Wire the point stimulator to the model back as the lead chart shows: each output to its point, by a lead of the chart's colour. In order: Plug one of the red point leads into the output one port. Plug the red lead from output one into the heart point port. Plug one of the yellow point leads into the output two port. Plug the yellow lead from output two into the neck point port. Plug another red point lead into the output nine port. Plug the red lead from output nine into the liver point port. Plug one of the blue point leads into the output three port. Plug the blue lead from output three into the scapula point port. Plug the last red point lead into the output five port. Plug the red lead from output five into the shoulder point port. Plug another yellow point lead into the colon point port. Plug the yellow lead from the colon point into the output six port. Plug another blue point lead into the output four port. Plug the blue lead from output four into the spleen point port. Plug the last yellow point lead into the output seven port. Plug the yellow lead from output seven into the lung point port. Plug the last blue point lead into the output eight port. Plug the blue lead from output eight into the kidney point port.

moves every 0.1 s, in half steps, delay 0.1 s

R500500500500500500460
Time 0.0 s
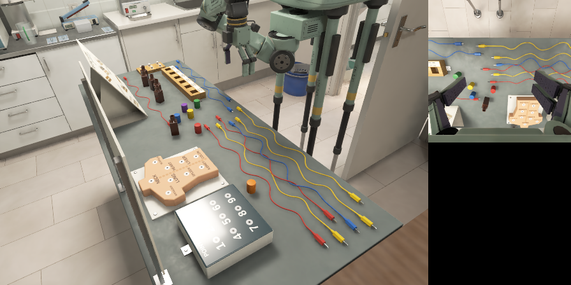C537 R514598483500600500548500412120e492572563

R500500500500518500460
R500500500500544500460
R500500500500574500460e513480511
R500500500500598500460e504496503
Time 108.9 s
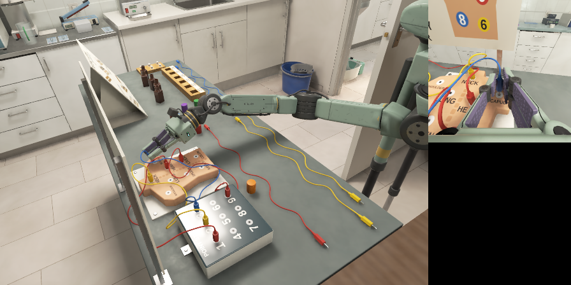C537 R443635418424534444440498580013e576633471

R511504508
R510504506
R505506504
R501506502
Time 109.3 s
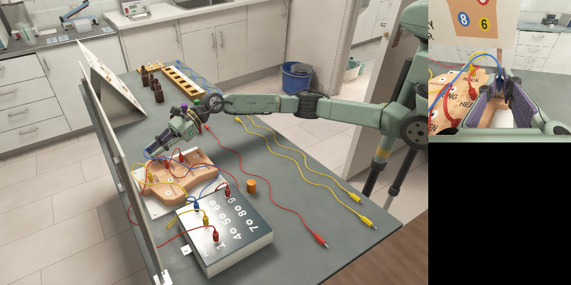C537 R445635419424534444440498580013e578633473

R499506498
hold
hold
R499508498501500497493
R499512498
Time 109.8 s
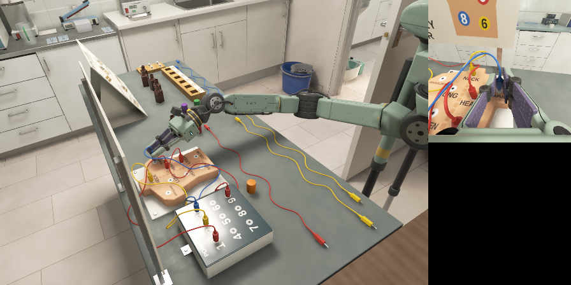C537 R445636420424534444440498580013e578633473

R499518498
R499524498
R499524498
R499528498503500496500
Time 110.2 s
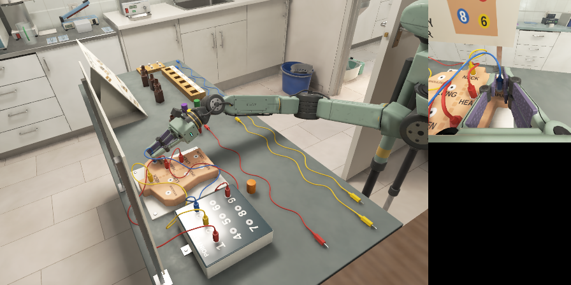C537 R445637420424534445441498580012e578634473

R497526499505500493500
R496522497506500490500
R499510498503500494500
R500504500500500500500
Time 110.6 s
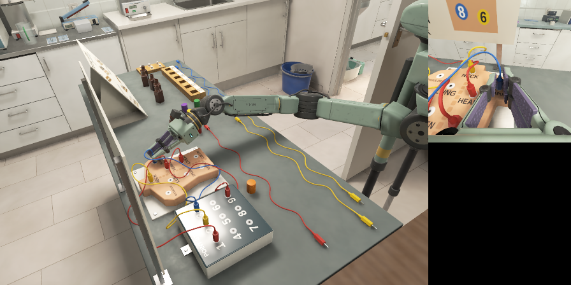C537 R445638419425536445441498580012e577633473

R500502500496498502500
R500502500
hold
hold
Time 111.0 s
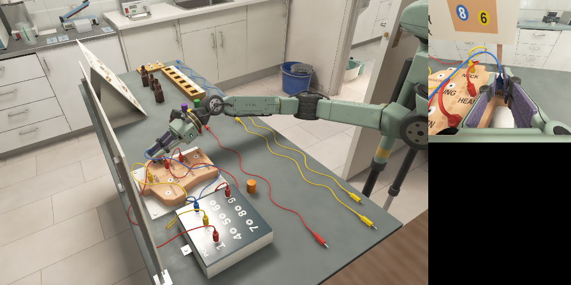C537 R445638420425535444440498580012e578634473

R500502500500500500510
R500502500500500500508
hold
hold
R510494506
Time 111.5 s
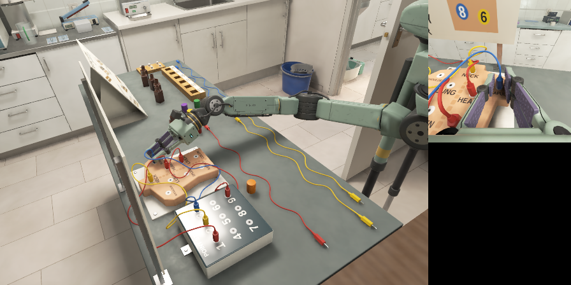C537 R445639420425535444440498580021e578634473

R528486519
R552470529502504499500
R573456526503506496500
R583446510506512490500
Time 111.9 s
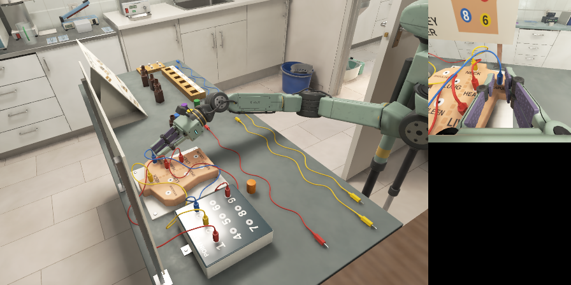C537 R450636423424535445441498581021e583633478

R583444489509520484500
R574444469511526478500
R569448459512530475500
R560456456510530476500
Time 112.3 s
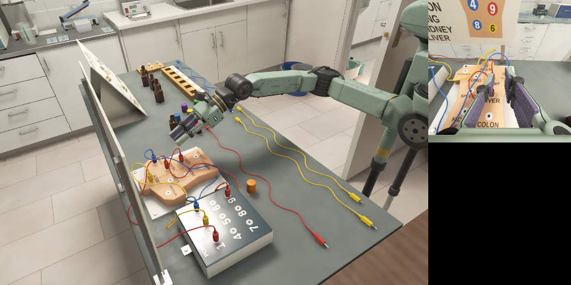C537 R467624422421545458452498588021e594614488

R559460454510530476500
R559470454507530476500
R559478450507530476500
R557490449505530475500e469454460
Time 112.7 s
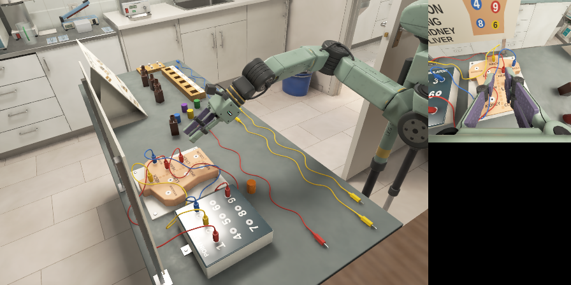C537 R479616413423560479472499596021e595592484

R555500450503530476500e453488459
R557508449502532474500e447498456
R555512450502532474500e444500451
R552512449500532475500e445498448
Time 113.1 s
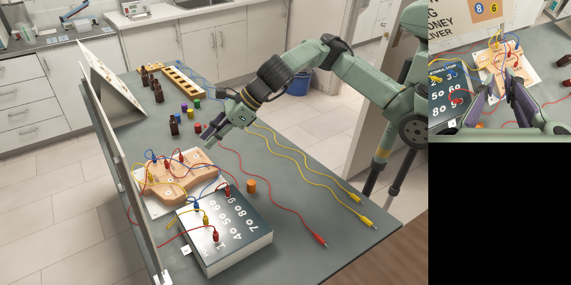C537 R491616403432573496494499600021e587586476

R550516450498532476500e453488446
R553516451497532477500
R553516451497530477500
R553516451494532476500
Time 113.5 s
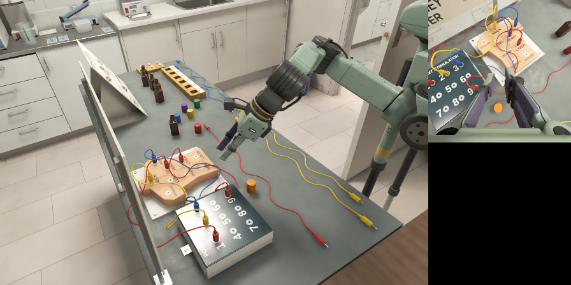C537 R502619393445583509517500599021e578584465

R554516453494532476500
R554516453492532477500
R554516453491532480500
R556518452490532481500
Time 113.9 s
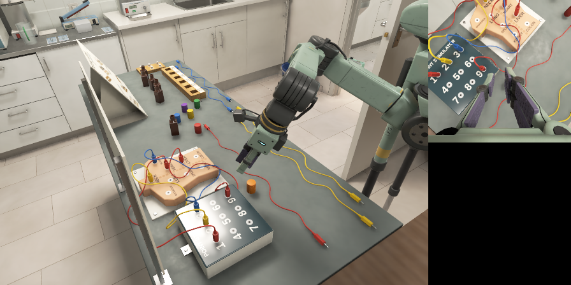C537 R513622383462591516538500592021e572581455

R558518451490532481500
R558518451488532482500
R559518450488532482500
R564520450486534483500
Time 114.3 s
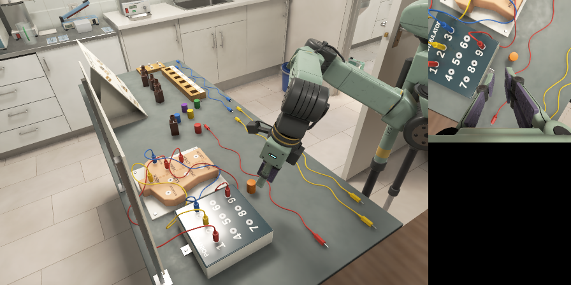C537 R525625373478596516559500581021e568581448

R565520447485534485500
R568520445485532485500
R574522440483532486500e485514481
R572520441484532488500e487514484
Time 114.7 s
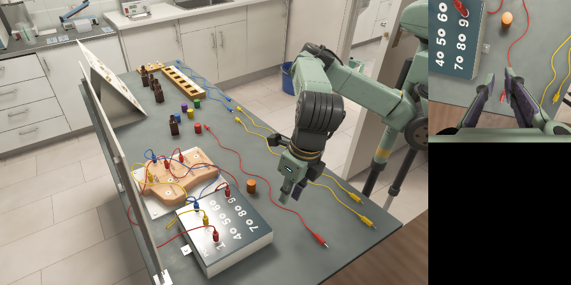C537 R538630362492599510576500565020e565582443

R565514447486528491500
R550508462490520494500
R524504480
R506506494
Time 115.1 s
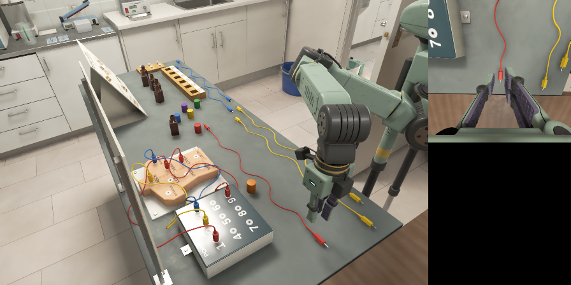C537 R551633352499600501587500549021e563583440

R499506498499500498500
R500504500
R500502500
hold
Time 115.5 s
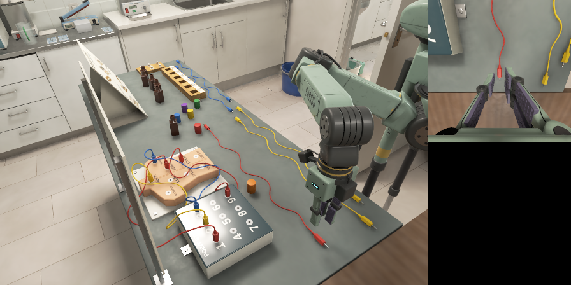C537 R552634351500600500588500548021e563583439

hold
hold
R500524500
R500550500498498501500
R498564501
